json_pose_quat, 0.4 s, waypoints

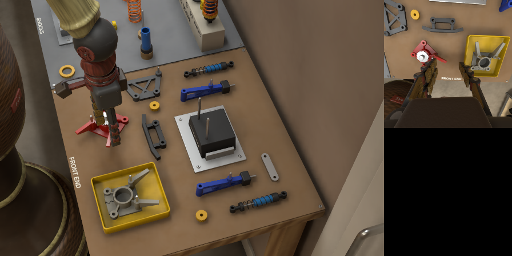R 466 -93 112, 1 -1 -100, 53 -85 1, 56. Camera 738 -822 1191, -7 57 -82, 99 15 2
{"arm": {"position": [0.466, -0.093, 0.112], "rotation": [0.004, 0.962, 0.274, 0.004], "gripper": 0.056}}

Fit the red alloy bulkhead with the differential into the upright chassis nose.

{"arm": {"position": [0.442, -0.038, 0.105], "rotation": [0.000, 0.999, -0.040, 0.003]}}
